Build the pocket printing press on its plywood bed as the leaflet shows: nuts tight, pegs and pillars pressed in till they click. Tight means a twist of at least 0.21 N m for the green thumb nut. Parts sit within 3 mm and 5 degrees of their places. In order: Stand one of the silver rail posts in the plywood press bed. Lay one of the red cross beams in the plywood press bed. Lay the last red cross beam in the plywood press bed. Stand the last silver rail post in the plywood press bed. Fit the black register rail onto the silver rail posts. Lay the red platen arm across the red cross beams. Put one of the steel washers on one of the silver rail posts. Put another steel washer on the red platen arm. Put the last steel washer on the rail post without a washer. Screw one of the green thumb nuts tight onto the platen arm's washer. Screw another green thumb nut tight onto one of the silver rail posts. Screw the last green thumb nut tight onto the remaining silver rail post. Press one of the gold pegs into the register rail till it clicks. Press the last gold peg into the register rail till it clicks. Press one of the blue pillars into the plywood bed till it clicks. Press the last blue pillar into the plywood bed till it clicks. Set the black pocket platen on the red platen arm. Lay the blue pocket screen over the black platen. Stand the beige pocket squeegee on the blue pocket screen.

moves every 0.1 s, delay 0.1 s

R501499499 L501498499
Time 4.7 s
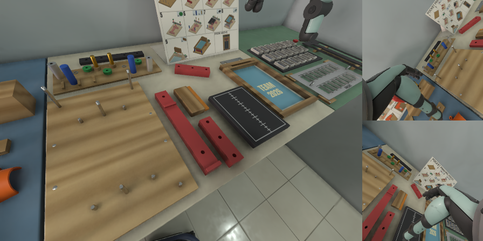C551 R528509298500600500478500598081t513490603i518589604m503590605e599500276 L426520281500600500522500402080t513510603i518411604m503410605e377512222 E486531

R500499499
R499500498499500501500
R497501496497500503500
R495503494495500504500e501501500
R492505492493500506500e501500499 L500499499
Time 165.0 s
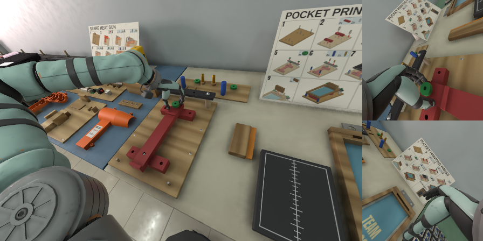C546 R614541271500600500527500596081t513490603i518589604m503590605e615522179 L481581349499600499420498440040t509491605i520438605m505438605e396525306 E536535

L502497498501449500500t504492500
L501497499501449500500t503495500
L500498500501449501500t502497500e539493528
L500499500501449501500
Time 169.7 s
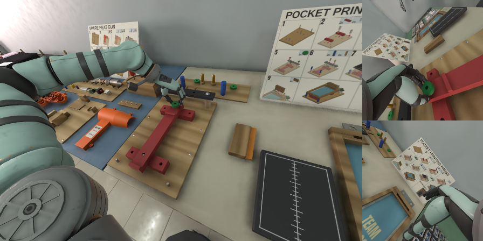C546 R614541270500600500527500596081t513490603i518589604m503590605e615522178 L481581349501600500400501509019t505476603i520441606m505448604e400526310 E536535

Lt503506500i500495500m501491500
Lt506507501i500496500m501490500
Lt506505501i500499500m501491500
Lt505503501m500497501
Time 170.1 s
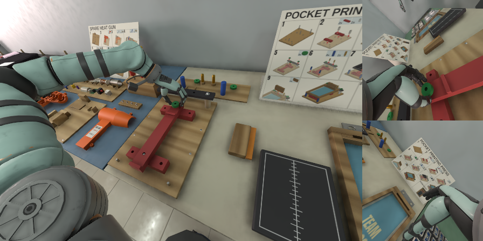C546 R614541271500600500527500596081t513490603i518589604m503590605e615522179 L481581349500600500400500510032t508482604i520437606m506438604e400526311 E536535

Lt503501501m500501501
Lt502500500
L499499498500492500500
L499499498500475500500
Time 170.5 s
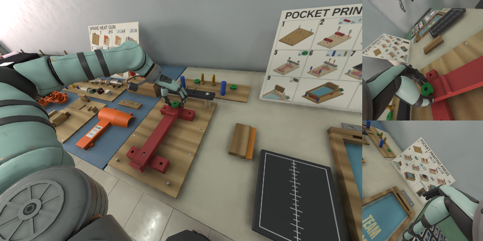C546 R614541271500600500527500596081t513490603i518589604m503590605e615522178 L481581349500600500400500510033t512484605i520438606m506438605e400526311 E536535

L499498499500460501500
L500498498500455501500
L500498498500455500500
L500498499501454500500
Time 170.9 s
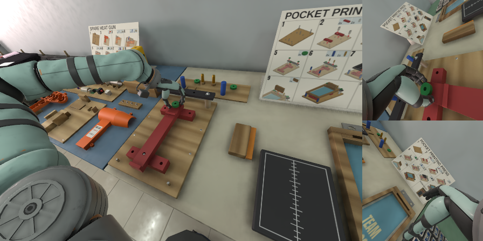C546 R614541271500600500527500596081t513490603i518589604m503590605e615522179 L481581349499600499409499459033t513483604i520438606m506438605e396525306 E536535

L500498500501454500500
L501498500501454500500e517497516
L500498500501454500500
L500497499501454501500
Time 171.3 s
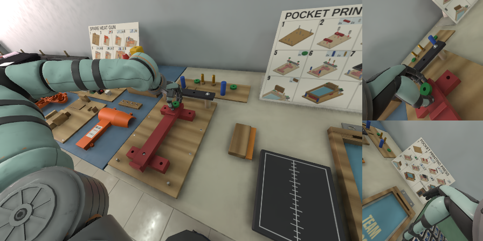C546 R614541271500600500527500596081t513490603i518589604m503590605e615522179 L481581349500600498456499410033t513483604i520438606m506438605e399525309 E536535

L500498499501454502500
L500498499501454502500
L500498499501461502500
L500498499501479502500
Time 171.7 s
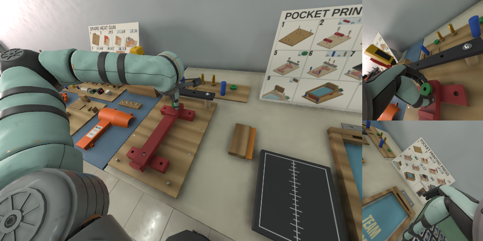C546 R614541271500600500527500596081t513490603i518589604m503590605e615522179 L481581349501600500531499405033t513483604i520438606m506438605e413523319 E536535

hold
hold
Lt500496500i500506500m500505500
hold
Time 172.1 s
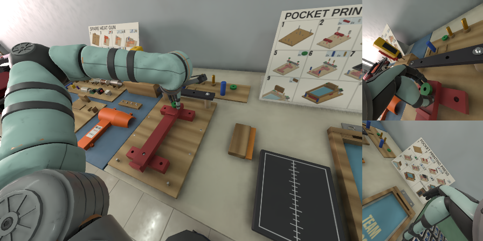C546 R614541271500600500527500596081t513490603i518589604m503590605e615522179 L481581349500600500542500409032t513483604i520438606m506438605e418522321 E536535

Lt500496500i500507500m500506500
Lt500496500i500507499m500501499
Lt500498500i500502499m500502499
Lt501491498i499505498m500505498
Lt501487497i499507498m499507498
hold
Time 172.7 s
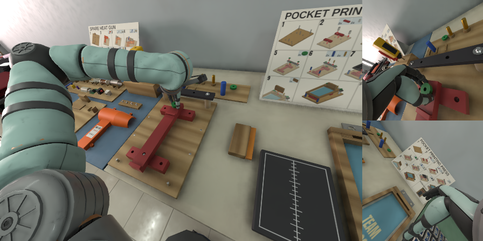C546 R614541271500600500527500596081t513490603i518589604m503590605e615522178 L481581349500600500542500409024t513480605i521444605m506442605e418522321 E536535

L499498499500506499500t501487497i499508498m500508498
L499499499499521499500
L499499499500533500500m500507498
L500498499500537500500t499485496i498509498
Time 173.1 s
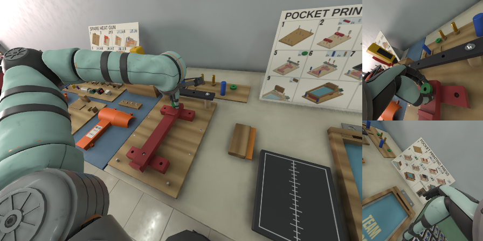C546 R614541271500600500527500596081t513490603i518589604m503590605e615522178 L481581349500600499522499402022t515479604i520444605m505444605e414523320 E536535

L501498499500538500500t497483495i498510497m500507497
L501499498500539499500t495482494i498511497
L499498499500533499500m500508497
L498498499501518499500t493484495
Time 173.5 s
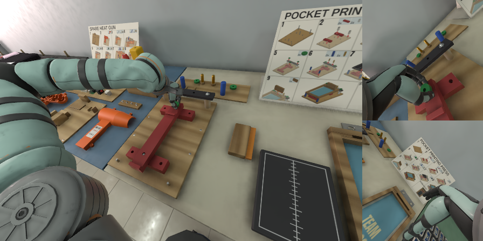C546 R614542271500600500527500596081t513490603i518589604m503590605e615522179 L481581349500600499466499406018t518477604i519446605m505445605e402525312 E536535

hold
Lt489485495
hold
L499498499499505500500
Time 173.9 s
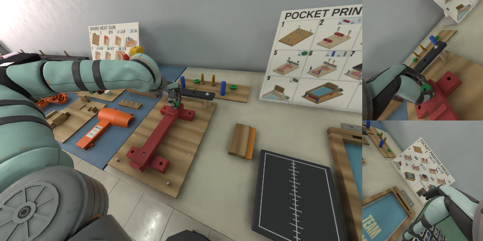C546 R614541271500600500527500596081t513490603i518589604m503590605e615522179 L481581349500600500458501409018t520476604i519446605m504445605e399525309 E536535

L498498499499516500500t487485494
L498498499500520500500
L498498499500513500500
hold
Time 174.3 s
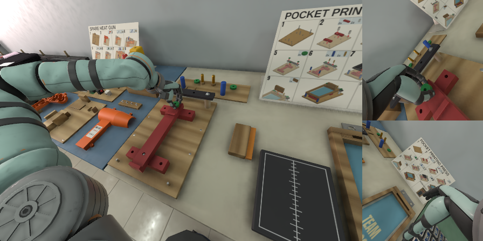C546 R614541271500600500527500596081t513490603i518589604m503590605e615522179 L481581349500600500441500419018t521476603i519445605m504445605e397525307 E536535

hold
L498498499500512500500
L498498499500522500500
L497498501500516500500t487487495i500507498m502510496
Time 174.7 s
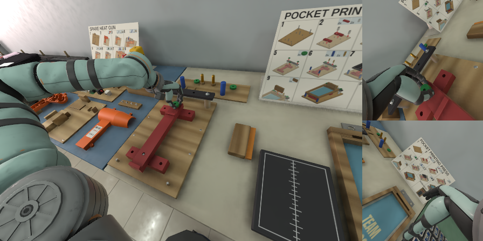C546 R614542271500600500527500596081t513490603i518589604m503590605e614522179 L482581348500600500431500428015t520474603i519448605m504444605e396525307 E536535

L496498502500506500500
hold
Lt487488496i499503499m500508497
Lt495492498i499502499m500506498
Lt496497499i500501499m500502499
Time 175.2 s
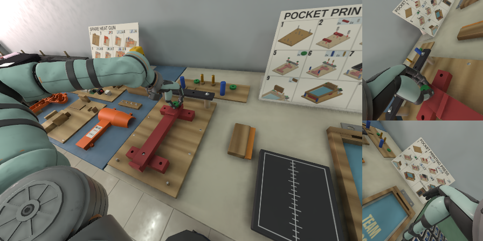C546 R614542271500600500527500596081t513490603i518589604m503590605e614522179 L482581348500600500424500435014t520474603i520450604m506445605e395525306 E536535

Lt499501500i501500500m500499500
Lt498502500i500499500m500499500
Lt497502500i500499500m500498500
Lt497503500i499498500m500498500
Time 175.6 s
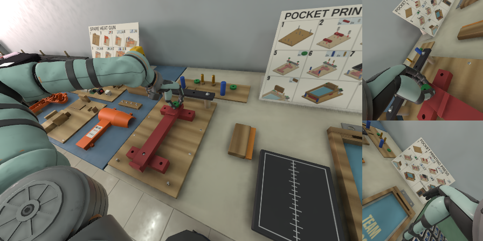C546 R614541271500600500527500596081t513490603i518589604m503590605e615522179 L482581348500600500424500435017t523475603i521447605m506443605e395525306 E536535

Lt495507501i500493500m500495500
Lt492512501i500488500m500493500
Lt489513501i499489500m499494500
Lt493507500i499495500
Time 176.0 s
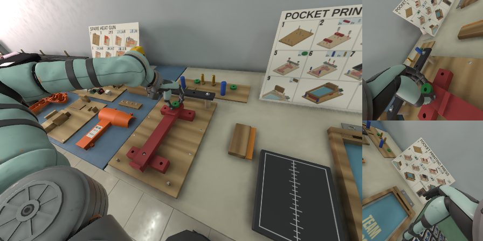C546 R614541271500600500527500596081t513490603i518589604m503590605e615522179 L481581349500600500424500435034t517484604i521438605m506437605e396525306 E536535

Lt497501500
Lt500498500
L500497499
L500487499
L502476500
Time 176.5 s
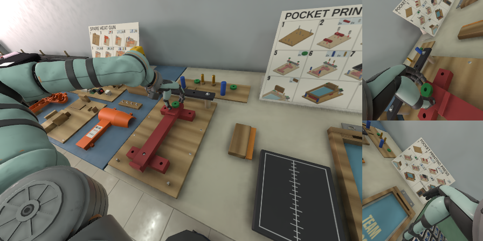C546 R614541271500600500527500596081t513490603i518589604m503590605e615522179 L481581349500600500424500435039t513487604i520435605m505435605e396525306 E536535

L513474506500496500500t500495500i500502500m500503499
L526478514500493500500t500499500i500501500m500501500
L537487520500490500500t500494499i500503500m500503499e537496531
L544495524501488500500t500501500i500500501m500499500
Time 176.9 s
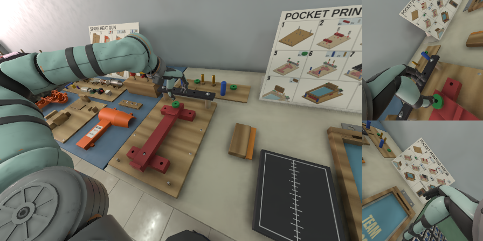C546 R614541271500600500527500596081t513490603i518589604m503590605e615522179 L487571352500600499428499431035t513484604i520436605m505436605e401524311 E536535

L547498525501487500500m500499500
L547499524501487500500i500499500
L546499524501487499500
L546500525502487499500e556500517
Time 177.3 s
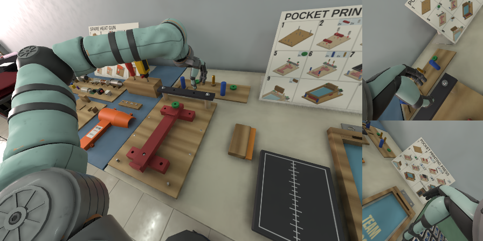C546 R614542271500600500527500596081t513490603i518589604m503590605e615522178 L507570363499600498442498419036t513485604i520436606m505436605e422524324 E536535

L546502524502487500500e560501513
L547503524502487500500e563506509
L546506525502487499500e563508504
L543509524502488499500
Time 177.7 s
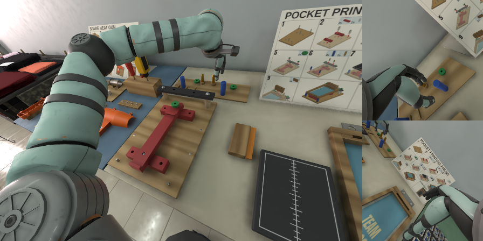C546 R614541271500600500527500596081t513490603i518589604m503590605e615522178 L528571374499600499459498409036t513485604i520436605m505436605e447524329 E536535

L534518518502491499500
L523527512501493499500
L511529506
L502526502502499500500
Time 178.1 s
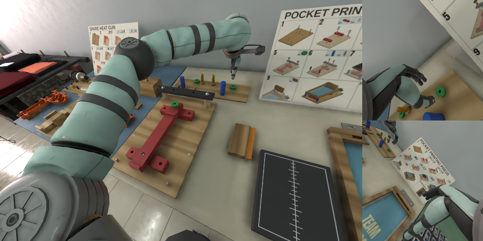C546 R614541271500600500527500596081t513490603i518589604m503590605e614522178 L542578382500600499471499404036t513485604i520436605m505436605e468530328 E536535

L499517500
L498507499
hold
L499500499
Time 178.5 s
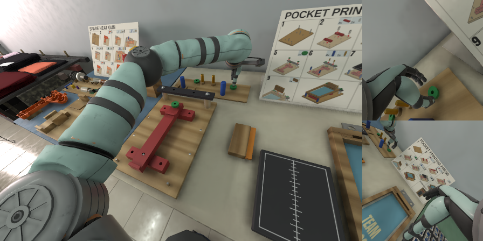C546 R614541271500600500527500596081t513490603i518589604m503590605e614522178 L544587383500600500474500404036t513485604i520436605m505436605e470534329 E536535

hold
hold
hold
L498504499
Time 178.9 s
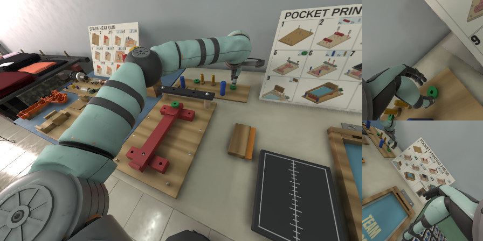C546 R614541271500600500527500596081t513490603i518589604m503590605e614522178 L544588383500600500474500404036t513485604i520436605m505436605e470534329 E536535

L499511498
L499513498
L499512499
L499507499
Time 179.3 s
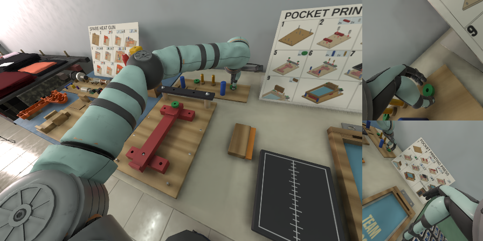C546 R614541271500600500527500596081t513490603i518589604m503590605e614522178 L544593382500600500474500404036t513485604i520436605m505436605e470536329 E536535

hold
hold
L498498499t500497500i500502500m500502500
Lt500495500i500505500m500504500
hold
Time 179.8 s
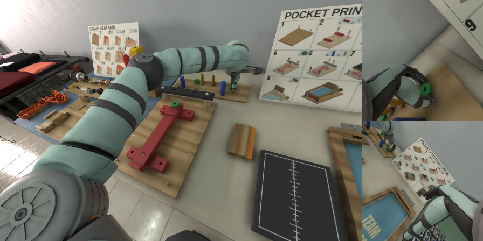C546 R614541271500600500527500596081t513490603i518589604m503590605e614522178 L544594383500600500474500404036t513485604i520436605m505436605e470538329 E536535

Lt500496500i500505500m500504500
Lt500497500i500505500m500504500
Lt500497500i500505500m500504500
Lt500501500i500499500m500504500
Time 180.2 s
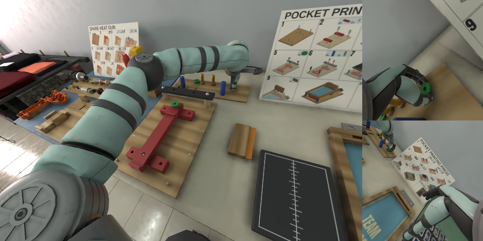C546 R614541271500600500527500596081t513490603i518589604m503590605e614522178 L544594383500600500474500404025t513480604i520443605m505442605e470538329 E536535

Li500499500m500502500
Lt500495499i500503499
Lt501489498i500506499m500502499
L499497499t500493499i500504499m500501499
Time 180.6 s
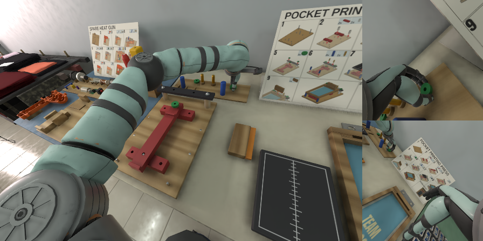C546 R614541271500600500527500596081t513490603i518589604m503590605e614522178 L544594383500600500474500404024t513480604i520444605m505443605e470538329 E536535

L499491499t500493499m500502499
L499485499t500492498i499504499m500504499
L498483499i499505499
L498484499t501491498i499506499m500505499
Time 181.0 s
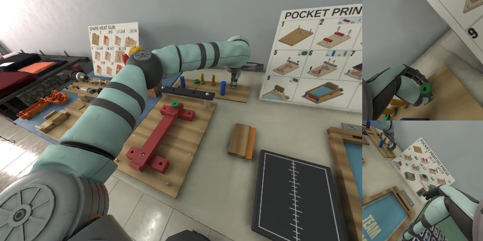C546 R614541271500600500527500596081t513490603i518589604m503590605e614522178 L544591382500600500474500404023t513479604i520444605m505443605e470536329 E536535

L499489499
L499494499
hold
hold
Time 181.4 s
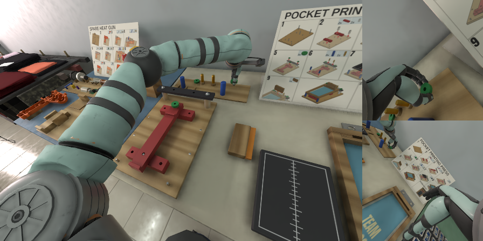C546 R614541271500600500527500596081t513490603i518589604m503590605e614522178 L544587382500600500474500404022t513479604i520445605m505443605e469534329 E536535

L498498499
hold
L499498499
hold
L499497499
L498486499
L497475499
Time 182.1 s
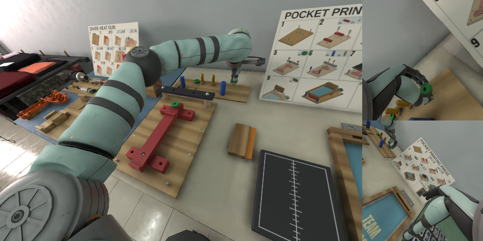C546 R614541271500600500527500596081t513490603i518589604m503590605e614522178 L544586382500600500474500404022t513479604i520445605m505443605e469534329 E536535

L490469498500497500500e496484497
L479468498500492500500
L464477497500487500500t501490498m500505498
L452489496500484500500t501488497i499506498
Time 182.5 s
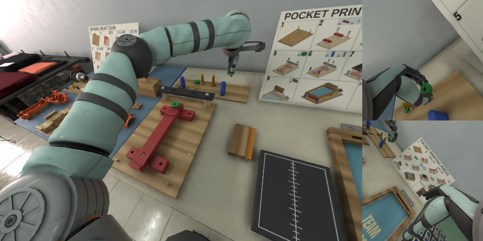C546 R614542271500600500527500596081t513490603i518589604m503590605e614522178 L538574382500600500482500402022t513479604i520445605m505443605e466527328 E536535

L448495496500482500500t502487497i499507498m500506498
L447495496500481500500
L447495496499481501500
L447495495499481501500t501487497
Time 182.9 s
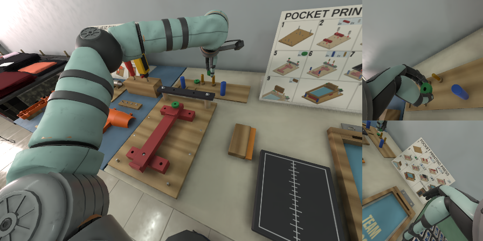C546 R614542271500600500527500596081t513490603i518589604m503590605e615522178 L516572381501600501508501400021t513479604i520445605m506444605e449522328 E536535

L447496495500481501500
L447496496500481501500e473491492
L447497496499482501500e474494492
L447498496499482501500
